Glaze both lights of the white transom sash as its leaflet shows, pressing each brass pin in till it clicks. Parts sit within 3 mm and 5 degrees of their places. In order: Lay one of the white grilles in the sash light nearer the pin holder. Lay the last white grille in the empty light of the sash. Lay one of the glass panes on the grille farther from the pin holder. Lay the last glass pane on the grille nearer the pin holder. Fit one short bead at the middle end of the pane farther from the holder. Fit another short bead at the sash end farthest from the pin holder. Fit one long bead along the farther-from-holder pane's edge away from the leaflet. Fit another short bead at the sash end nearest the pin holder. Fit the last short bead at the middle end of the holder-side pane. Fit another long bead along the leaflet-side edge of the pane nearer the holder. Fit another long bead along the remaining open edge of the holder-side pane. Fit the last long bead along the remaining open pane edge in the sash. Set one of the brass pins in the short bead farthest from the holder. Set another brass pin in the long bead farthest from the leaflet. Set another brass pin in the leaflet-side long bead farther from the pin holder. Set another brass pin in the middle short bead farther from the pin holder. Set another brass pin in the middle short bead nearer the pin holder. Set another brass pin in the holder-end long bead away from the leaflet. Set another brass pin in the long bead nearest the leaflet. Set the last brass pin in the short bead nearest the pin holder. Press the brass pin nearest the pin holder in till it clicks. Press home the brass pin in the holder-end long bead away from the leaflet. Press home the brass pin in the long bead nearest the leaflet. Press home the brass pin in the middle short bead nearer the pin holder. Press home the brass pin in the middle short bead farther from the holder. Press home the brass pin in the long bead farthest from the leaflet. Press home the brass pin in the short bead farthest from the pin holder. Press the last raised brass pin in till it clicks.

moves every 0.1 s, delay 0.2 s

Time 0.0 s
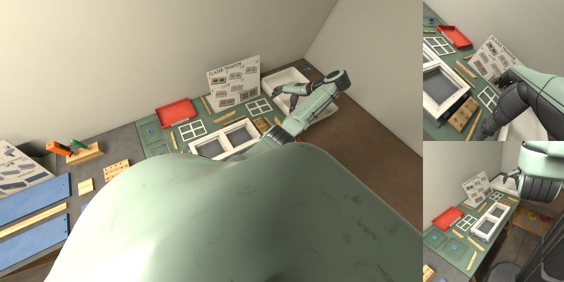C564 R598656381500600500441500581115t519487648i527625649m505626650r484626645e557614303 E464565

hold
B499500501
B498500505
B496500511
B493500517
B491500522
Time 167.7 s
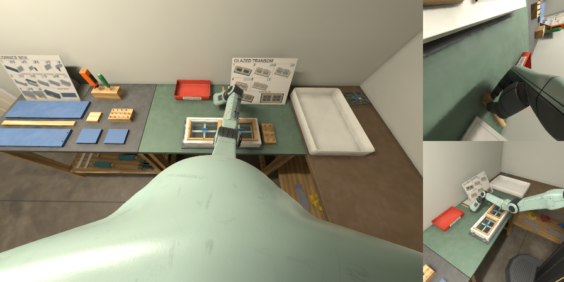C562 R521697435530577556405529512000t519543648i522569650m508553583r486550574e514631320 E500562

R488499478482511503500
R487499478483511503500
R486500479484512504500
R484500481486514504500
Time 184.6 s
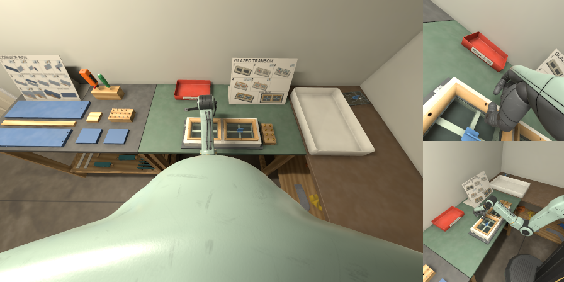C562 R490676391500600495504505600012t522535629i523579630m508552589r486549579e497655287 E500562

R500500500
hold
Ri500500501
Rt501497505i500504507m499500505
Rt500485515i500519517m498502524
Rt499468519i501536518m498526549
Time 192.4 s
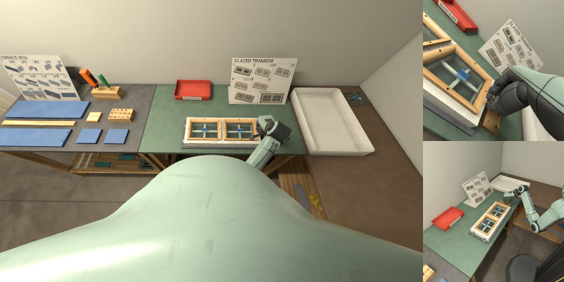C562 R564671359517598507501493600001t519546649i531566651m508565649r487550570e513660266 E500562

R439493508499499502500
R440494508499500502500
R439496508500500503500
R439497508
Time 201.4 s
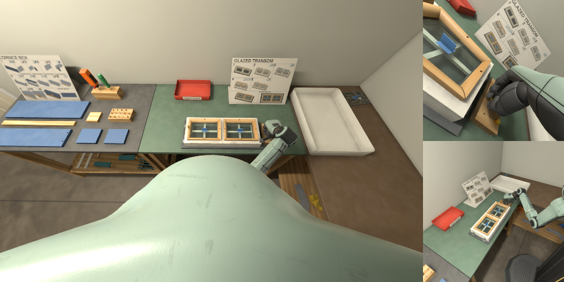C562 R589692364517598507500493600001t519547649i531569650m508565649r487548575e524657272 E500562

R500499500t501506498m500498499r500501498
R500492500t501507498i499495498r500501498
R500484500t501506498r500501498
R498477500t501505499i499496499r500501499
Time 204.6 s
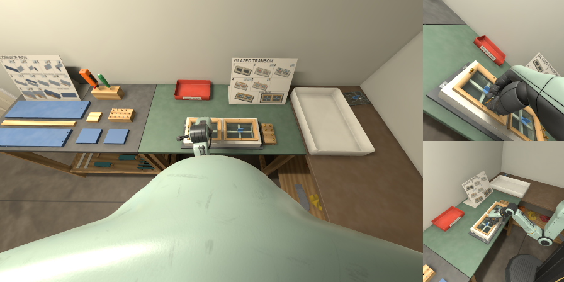C562 R489673354509600504501496600001t519547649i531568650m508565650r487550571e498663250 E500562

R500505500
R500504500
R500504500
R500504500
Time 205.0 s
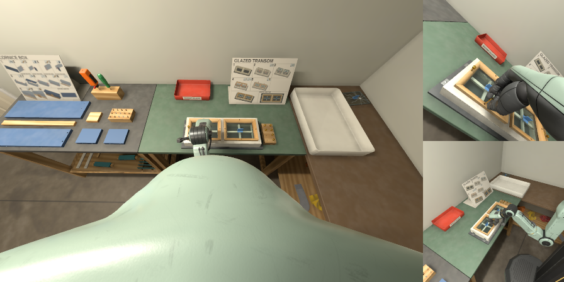C562 R488675353509600504501496600001t519547649i531568650m508565650r487550571e499663248 E500562

hold
R500501500
hold
hold
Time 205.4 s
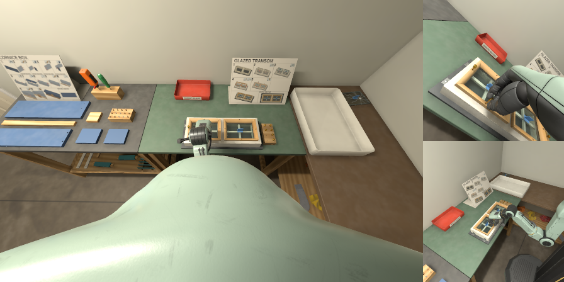C562 R488676353509600504501496600001t519547649i531568650m508565650r487550571e499663248 E500562

R500502501
R499505501t501507498i499495498m500497499
R499505501t501508498i499494498r500501499
R500505500t501508497r500501498
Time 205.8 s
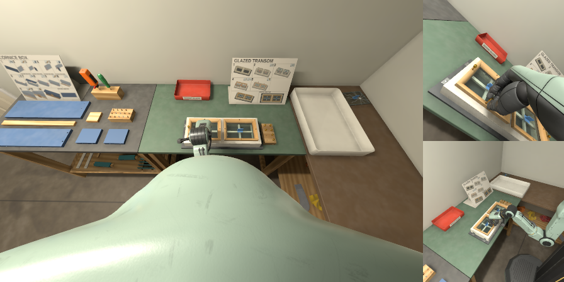C562 R488677354509599504501496600001t519547649i531568650m508565650r487550571e499663248 E500562

R500506500t502510497i499494498r500501497
R500507500t502507497i499495498r500500498
Rt501502499i499498499m500499499r500500501
R500501500t500499500i500501500m500501500
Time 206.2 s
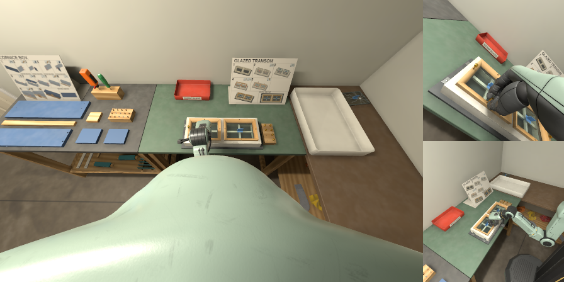C562 R488679354509599504501496600000t518548649i531567650m508565650r487551568e499663247 E500562

Rt500499501
Ri500501500
Rt500499500i500501500m500502500
Rt500497500i500504500m500504500
Rt500495499i500505500m500507500
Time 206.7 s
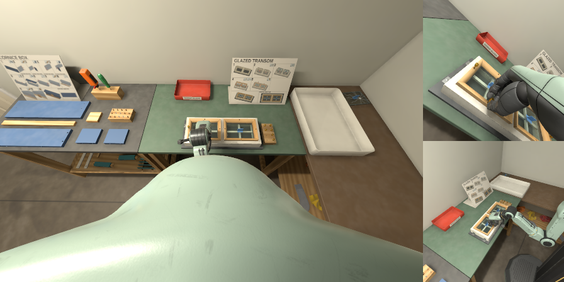C562 R488679354509599504501496600003t518545649i531569650m508565650r487551570e499663247 E500562

Ri499505500
Rt501498500i500501500m500502500r500498504
R500498500t501498500m500501500r500498506
R500491500t501496500i500502500m500504500r500498507
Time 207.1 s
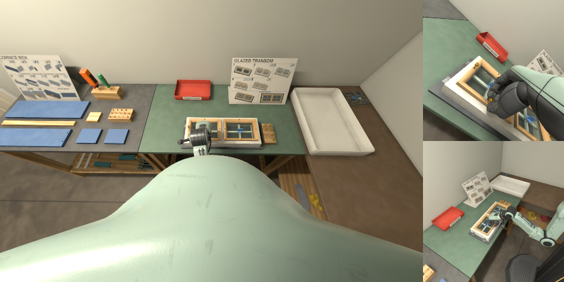C562 R488679354509600504501496600013t518541649i531574650m508572650r487551570e499663246 E500562

R502485500r500499505
R510486502r500499503
R520491505r500500502
R536495508500500499500
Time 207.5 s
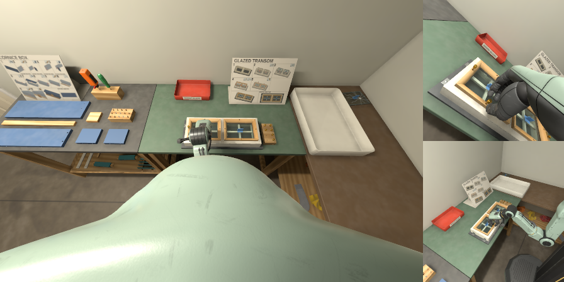C562 R489675354509599504501496600019t519537649i531576650m508576650r487548578e499663249 E500562

R550498510
R557500511501500498500
R560501512
R560502512501500498500
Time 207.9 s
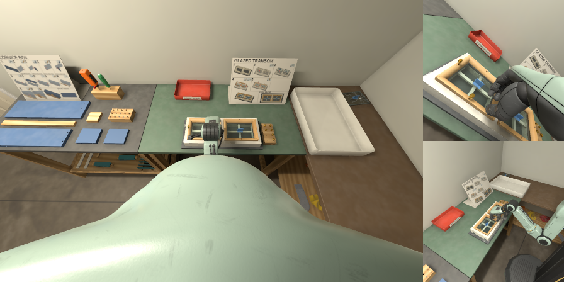C562 R507673357510599504501496600020t519537649i531576650m508576650r487549579e500663253 E500562

R561502513
R561503513501501497500
R560504512
R559505512501500498500
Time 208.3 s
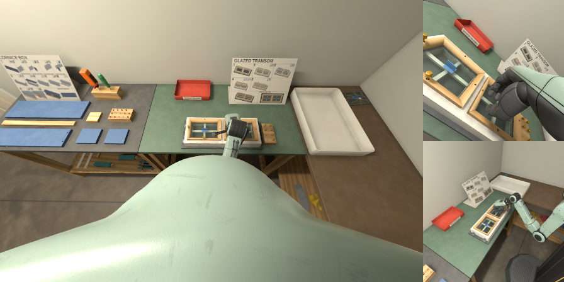C562 R534674363512599505500495600020t519537649i531576650m508576650r487549579e505662262 E500562

R560505513501500497500
R560506512
R559507512501500498500
R557509512501500498500
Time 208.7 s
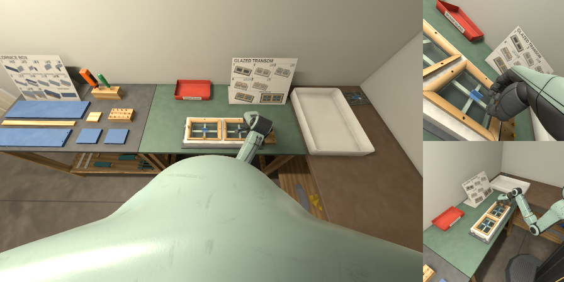C562 R560676368514599506500494600020t519537649i531576650m508576650r487549579e516659272 E500562

R552511511501500497500
R538512508
R523511506
R509507503
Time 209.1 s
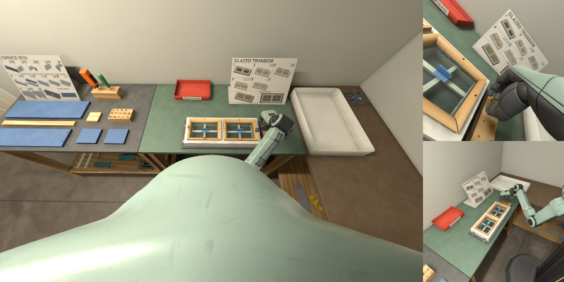C562 R585681372516598507500493600020t519537649i531576650m508576650r487549579e527654278 E500562

hold
R499501500
hold
R500501500
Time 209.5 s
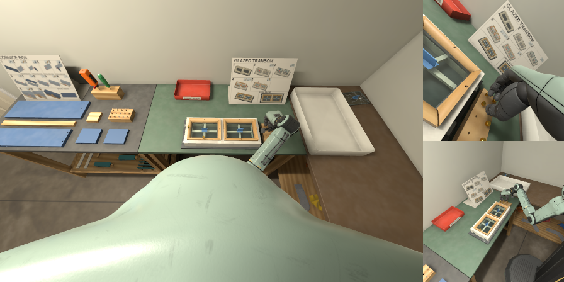C562 R589683373517598507500493600020t519537649i531576650m508576650r487549579e528654279 E500562

R499506501500501500500
R499512501
R499515500
R500514500t500502500i500497500m500498500
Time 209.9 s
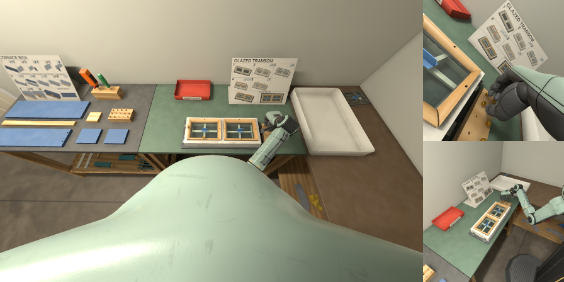C562 R589685374517598507501493600020t519537649i531576650m508576650r487549579e527654278 E500562

R500512500t500505500i500494500m500495500
R500509500
R500505500t500504500i500494500m500495500
Rt500504500i500494500m500495500
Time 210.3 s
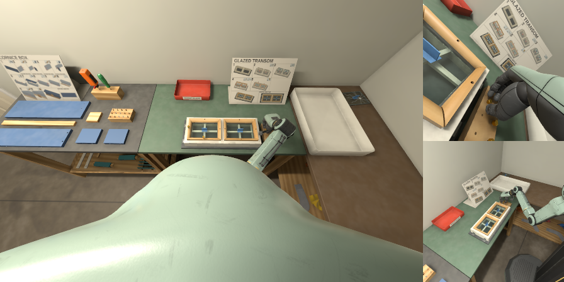C562 R589691374517598507501493600014t519540649i531572650m508573650r487549579e527655278 E500562

Rt500504500i500494500m500495500
Rt500504500i500494499m500495500
Rt501499500i500498499m500495500
Rt501503499i499497499m500499499
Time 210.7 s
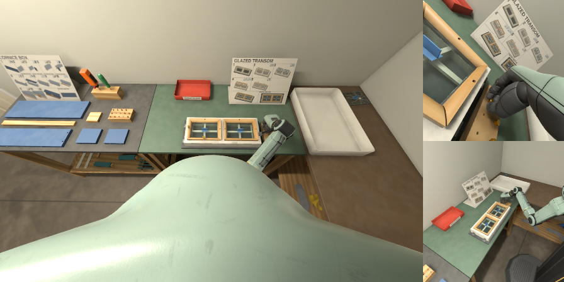C562 R589691374517598507501493600004t519544649i531567651m508567650r487549579e527655278 E500562

Rt502507498i499496499m500499499r500500498
Rt501508498r500500496
Ri499495498m500498499
Rr500500496
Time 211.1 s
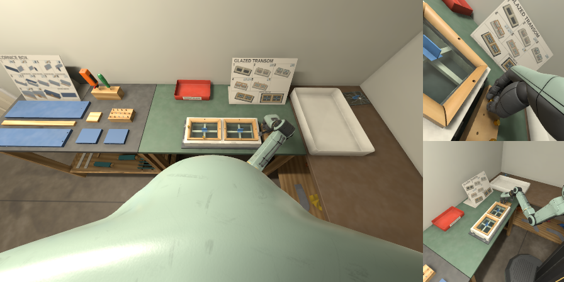C562 R589691374517598507501493600002t519544649i531565651m508565650r487549578e527655278 E500562

Rr500500497
Rr500500497
R500500500r500501497
R500493500
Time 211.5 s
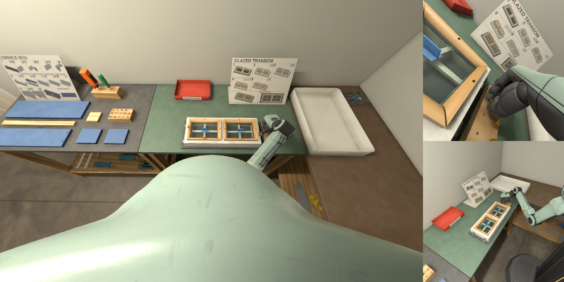C562 R589691374517598507501493600001t518545649i531565650m508565650r487549574e527655277 E500562

R499484500
R498476501t502507498r500501498
R493473501
R477470504
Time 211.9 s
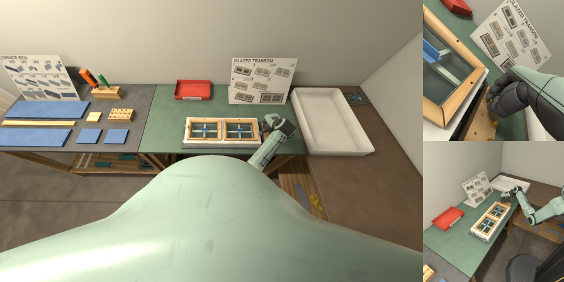C562 R588687374517598507501493600001t518545649i531565650m508565650r487550571e527654278 E500562

R459469507499500501500
R446473509499500502500
R439480510
R437486510500500502500
